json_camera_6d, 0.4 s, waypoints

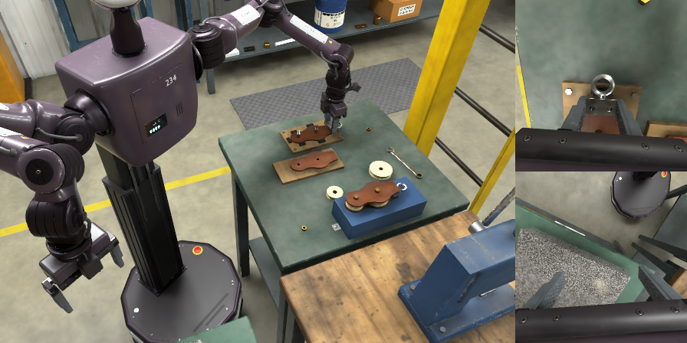R -314 213 817, 0 69 72, 61 -57 55, 110. L 270 -171 1582, 0 69 72, 35 67 -65, 42. Base. Camera 1058, 0 -69 -72
{"right": {"position": [-0.314, 0.213, 0.817], "rotation": [-0.791, -0.441, 0.424, 0.612, -0.572, 0.546], "gripper": 0.110}, "left": {"position": [0.270, -0.171, 1.582], "rotation": [0.936, -0.255, 0.242, 0.352, 0.673, -0.651], "gripper": 0.042}, "base": [0.000, 0.000, 0.000]}

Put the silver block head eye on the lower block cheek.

{"right": {"position": [-0.313, 0.212, 0.817], "rotation": [-0.791, -0.440, 0.425, 0.612, -0.573, 0.545], "gripper": 0.110}, "left": {"position": [0.270, -0.169, 1.584], "rotation": [0.932, -0.260, 0.252, 0.361, 0.672, -0.647], "gripper": 0.056}, "base": [0.000, 0.000, -0.001]}
